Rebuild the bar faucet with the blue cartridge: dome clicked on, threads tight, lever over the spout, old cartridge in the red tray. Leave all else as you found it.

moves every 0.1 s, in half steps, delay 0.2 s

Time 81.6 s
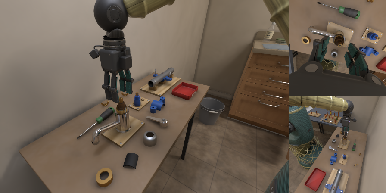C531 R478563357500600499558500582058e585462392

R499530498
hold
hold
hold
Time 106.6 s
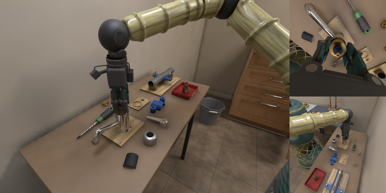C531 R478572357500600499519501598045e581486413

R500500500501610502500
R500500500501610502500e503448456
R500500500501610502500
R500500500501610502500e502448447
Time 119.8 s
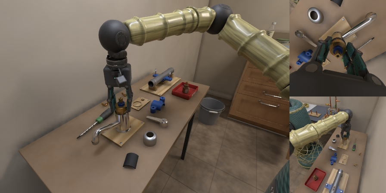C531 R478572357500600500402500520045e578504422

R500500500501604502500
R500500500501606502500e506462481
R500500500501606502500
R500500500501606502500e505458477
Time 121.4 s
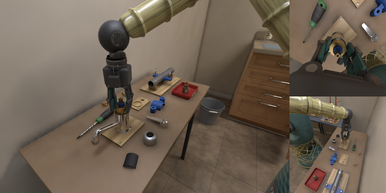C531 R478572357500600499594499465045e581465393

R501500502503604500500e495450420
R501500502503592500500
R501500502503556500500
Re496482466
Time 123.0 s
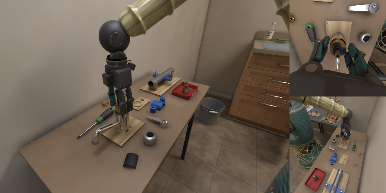C531 R478572357500600500580500440056e581459385

R499502498500384500500
R500500500499388498500e500556562
R500500497500390497500
R500502500500390497500e496554550
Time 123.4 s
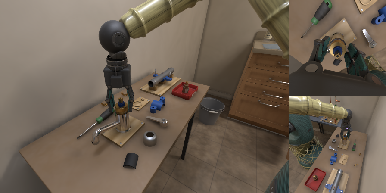C531 R478572357500600500597500523056e581472400

R500500497499390498500
R500500500500390500500e499552543
R500500500500390500500
R500500500502392499500e494548533
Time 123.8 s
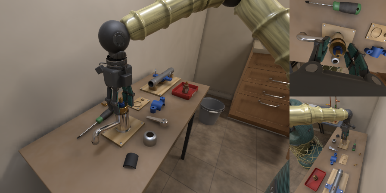C531 R478572357500600500547500588056e581483410

R499500498502394499500
R500502500499394498500e494544526
R500500497499394498500e494546526
R500500500502396499500e495542523
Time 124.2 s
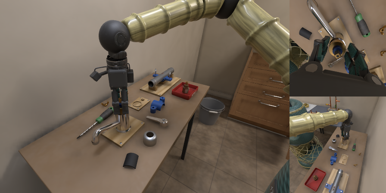C531 R478572357500600500468500595056e580493417

R500500500502396499500
R500500497500396500500e494538519
R500500497500394500500
R500502500502394499500e493538515
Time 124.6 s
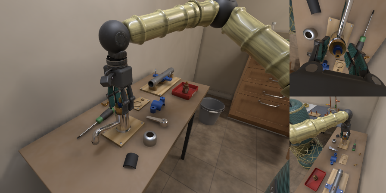C531 R478572357500600500410500543056e578501421

R500500500502396499500
R500500500502398499500e495534513
R500498500500426500500
R500500500500470500500
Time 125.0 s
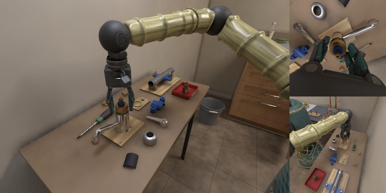C531 R478572357500600500409500459056e577509424

R500500500500494500500
hold
R499500498500500500460
R499500498500502500460
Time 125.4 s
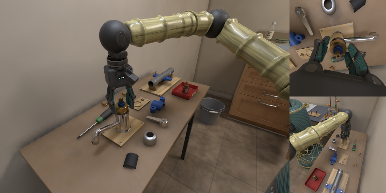C531 R478572357500600500412500452056e577510425

R499500498500502500460
R500500500500500500490
R500500500500500500490
R500500500500532500490e500494497
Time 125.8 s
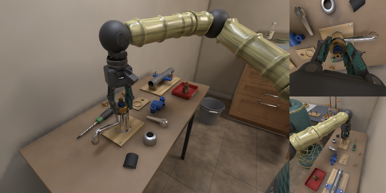C531 R478572357500600500412500453045e577510425

R500500500500574500500
R500500500500596500500e505470489
R500500500500602500500
R500500500498602501500e507466485
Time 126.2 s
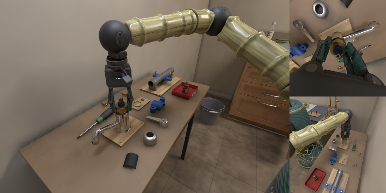C531 R478572357500600500400500497045e578506423

R500500500498602501500e507468485
R499500498501604502500e506466484
R499500498501606502500
R499500498501606502500e506458478
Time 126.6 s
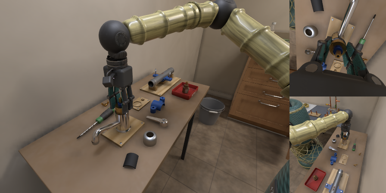C531 R478572357500600500427501569045e579499420

R498500501501608502500
R498500501501608502500e506456474
R498500501501608502500e506458474
R498500501501608502500
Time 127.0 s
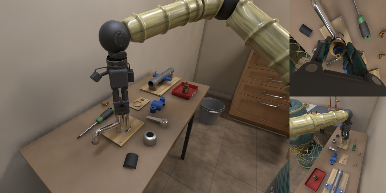C531 R478572357501600499500501600045e580489415

R498500501501608502500e504452465
R498500501501608502500e504454465
R498500501501608502500e504450458
R498500501501612502500e502446452
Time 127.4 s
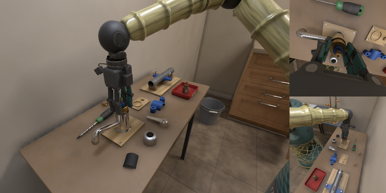C531 R478572357501600499574500568045e581479407

R498500501501614502500e503444446
R498500501501612502500e501444440
R500500503504596502500e500452446
R500500503503574500500
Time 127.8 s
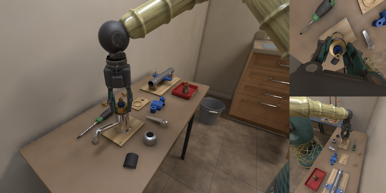C531 R478572357501600499599499489045e581468396

R500500503501556502500
R501500502501544502500
R500500500503536500500e499482474
R500500500502530499500
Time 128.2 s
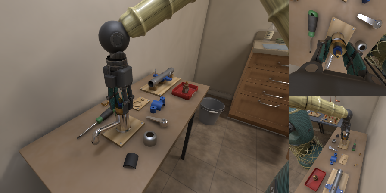C531 R478573357500600499585500447045e581461388

R500500500500522500500
hold
hold
R500500500501506502520
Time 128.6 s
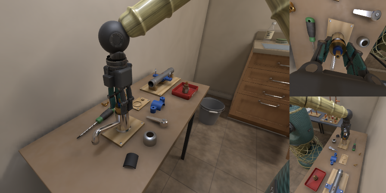C531 R478573357500600500577499437045e581460386

hold
hold
R500498500
R500494500
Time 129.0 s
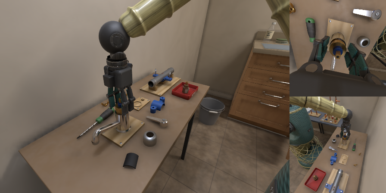C531 R478573357500600500576500435065e581460385

R500478500500500500500
R500458497500498500500e516492498
R502434496500494500500e524488500
R513428493500480500500e535488507
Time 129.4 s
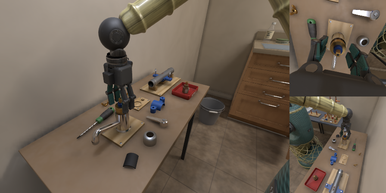C531 R478568357500600500576500435065e583458385

R537448476502442499500e541502530
R559478463500410497500e542520551
R567504459500398497500e537532559
R566526458499396498500e527540562
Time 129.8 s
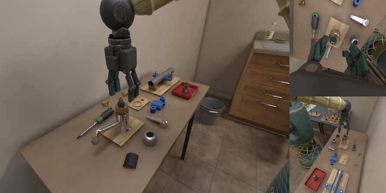C531 R485557352500600500596500470065e592458391

R558544461499396498500e510548562
R548560468500394497500e494556561
R535572477500396497500e482564557
R526578484499408498500e476564549
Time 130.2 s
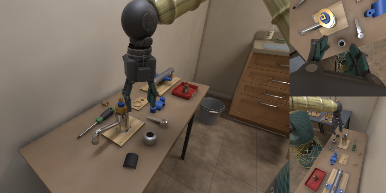C531 R498565344500600501588500548065e595468404

R516578488499444498500e473548531
R510570493499476498500e474532516
R504548495e481518508
R502528499e488510504
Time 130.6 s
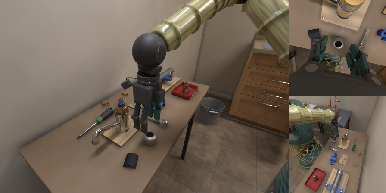C531 R502582342500600500557500582065e589479411

hold
R500502500
hold
hold
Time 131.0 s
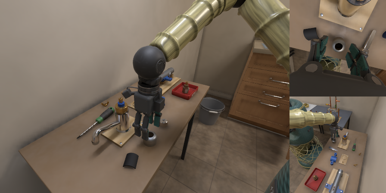C531 R502586342500600500557500582065e587480412

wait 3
R507518500
R513538501
R510548500e487516507
R504546499e482518506
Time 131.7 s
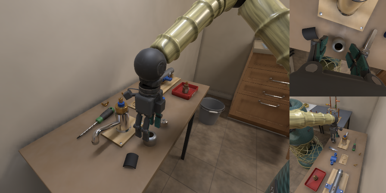C531 R504590342500600500557500582065e587481412

R503538500e483514504
R500528500e487510502
R500514500e493506500
R500504500
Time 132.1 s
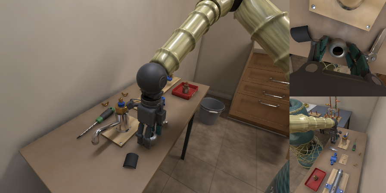C531 R504598342500600500557500582065e583484413

hold
hold
R500500500500500500460
R502500499500500500460
R502500499500500500460
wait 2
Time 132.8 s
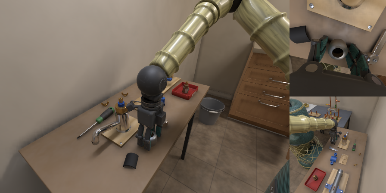C531 R504599342500600500557500582065e583485413

R499500498500500500460
R499500498500500500460
R500500500500500500490
R500500500500500500490
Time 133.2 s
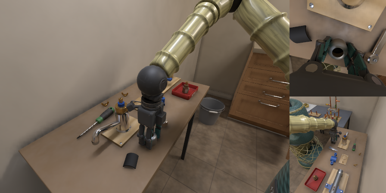C531 R504599342500600500557500582050e583485413

R500500500500500500490
R500488500
R500470500
R497442500e525482497
R496414501e536476496
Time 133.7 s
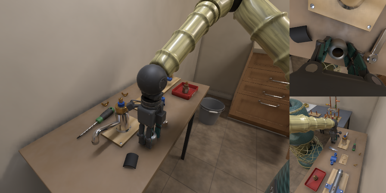C531 R504596342500600500557500582050e585483413

R491398504502478499500e538482502
R486394508502438499500e529500513
R475400513502412499500e517516520
R464408518500406500500e502524520
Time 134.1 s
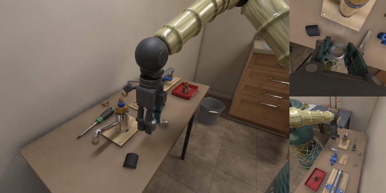C531 R502575343500600500538500593050e592480413

R456416524500406497500e490526517
R442436532502406499500e472532513
R427456540502408499500e459540512
R423488543502410499500e451548510
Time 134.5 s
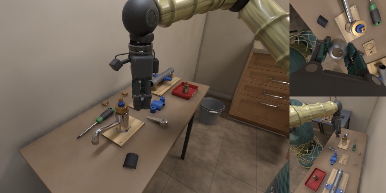C531 R491555349500600500460500592050e590486417

R426522541500414500500e448556513
R447542528500438500500e459548512
R476548515501472502500e480532510
R496542501e493520507
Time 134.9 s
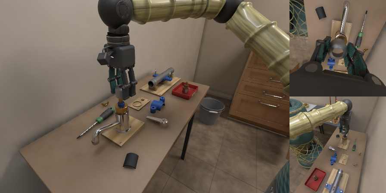C531 R478558357501600499421501561050e580497420

R500532497
R500522500
hold
hold
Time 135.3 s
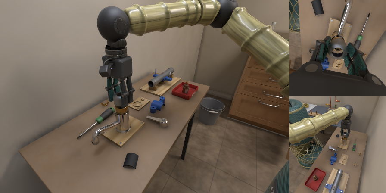C531 R478566357500600500419500558050e579500421

hold
R499500498
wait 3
R500502500
R500504500
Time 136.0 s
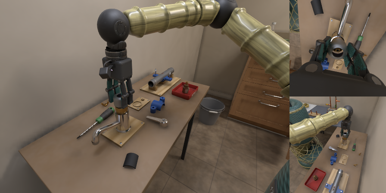C531 R478566357500600500419500558050e579500421

R499506498
R499508498
R500510500
R502510499
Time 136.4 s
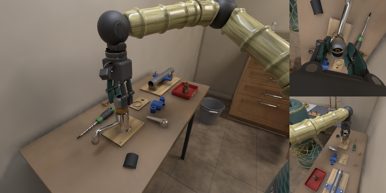C531 R478567357500600500419500558050e579500421

R502510499
R499510498
R499510498
R500510500
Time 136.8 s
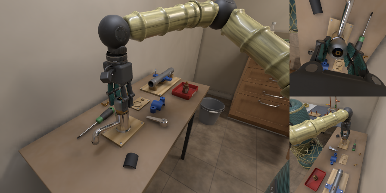C531 R478570357500600500419500558050e579501421

R500510500
R500510500e498510504
R500510500e498510504
R500510500e497506502
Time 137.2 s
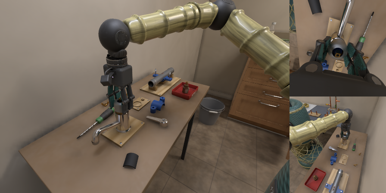C531 R478572357500600500419500558050e578502421

hold
R502504499
R500502500
hold
